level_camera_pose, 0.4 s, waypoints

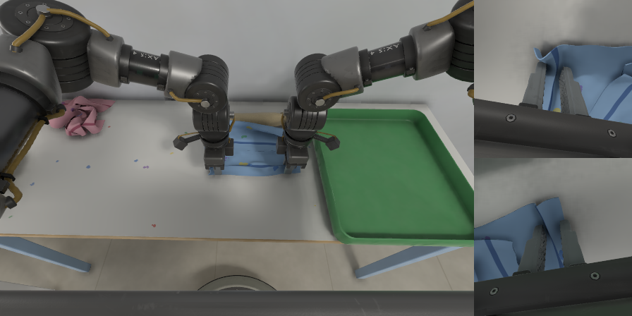R 147 554 361, 0 100 0, -2 0 -100, 19. L -53 554 358, 0 100 0, 3 0 100, 18. Base. Head 0 55. Camera 568, 0 82 58, 100 0 0
R537639340500600500498500400019 L487639340500600500503500600018 B500500500 E500500

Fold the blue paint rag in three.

R537639341500600500498500400019 L487639340500600500502500600018
